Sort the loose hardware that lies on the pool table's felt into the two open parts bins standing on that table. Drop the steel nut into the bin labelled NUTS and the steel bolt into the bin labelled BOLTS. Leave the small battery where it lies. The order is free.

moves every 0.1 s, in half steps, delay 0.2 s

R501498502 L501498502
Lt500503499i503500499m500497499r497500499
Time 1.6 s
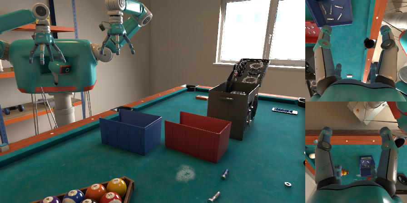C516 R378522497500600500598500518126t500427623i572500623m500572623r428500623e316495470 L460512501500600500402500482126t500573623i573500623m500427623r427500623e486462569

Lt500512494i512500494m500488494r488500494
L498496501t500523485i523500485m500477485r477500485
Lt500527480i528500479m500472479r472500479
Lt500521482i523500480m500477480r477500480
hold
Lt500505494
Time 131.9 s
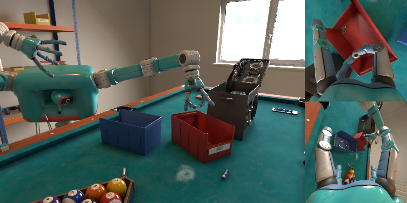C516 R407517462582545535551469420126t500427623i572500623m500572623r428500623e309539461 L552573454517593468412500453012t500513611i587500616m500488611r421500620e497536527

L501586502
L501572504500500500500
L498554501
L497538499
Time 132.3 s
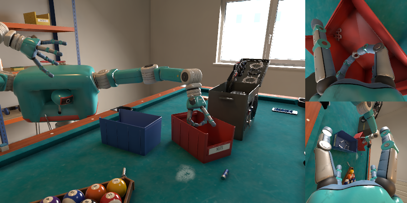C516 R407517462582545535551469420126t500427623i572500623m500572623r428500623e309539461 L552590453517593468411500454012t500513611i587500616m500488611r421500620e499543528

L498518501
L501502502500500500500
hold
L498496501
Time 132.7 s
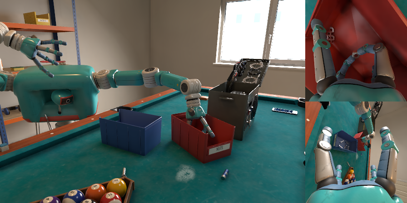C516 R407517462582545535551469420126t500427623i572500623m500572623r428500623e309539461 L552597453517593468411500454012t500513611i587500616m500488611r421500620e500546528

Lt500496497m500505497
hold
hold
hold
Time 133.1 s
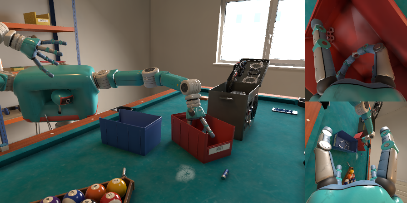C516 R407517462582545535551469420126t500427623i572500623m500572623r428500623e309539461 L552597453516593468411500454012t500513611i587500616m500488611r421500620e500546528

Lt500498499m500503499
Lt500500501m500501500
Lt500502500m500499500
Lt500503500m500497500
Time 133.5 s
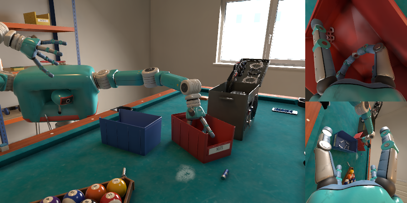C516 R407517462582545535551469420126t500427623i572500623m500572623r428500623e309539461 L552597453516593468411500454013t500513611i587500616m500487611r421500620e500546528

Lt500504499m500496499
Lt500506499i503500498m500493499r495500497
Lt500505500i505500496m500494500r490500494
Lt500503500i507500494r487500491
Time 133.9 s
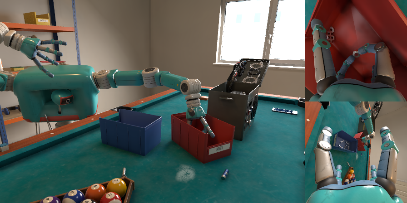C516 R407517462582545535551469420126t500427623i572500623m500572623r428500623e309539461 L552597453516593468411500454019t500517611i587500616m500484611r421500620e500546528

Li507500495r488500492
Li506500495r491500494
Li506500495
Li503500497r498500498
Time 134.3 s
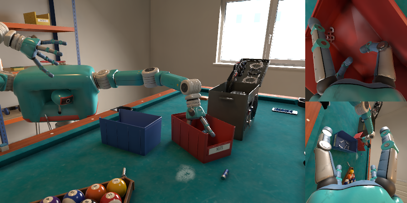C516 R407517462582545535551469420126t500427623i572500623m500572623r428500623e309539461 L552597453516593468411500454028t500521611i592500612m500480611r408500612e500546528

Lr499500499
hold
Lr497500497
L499486503
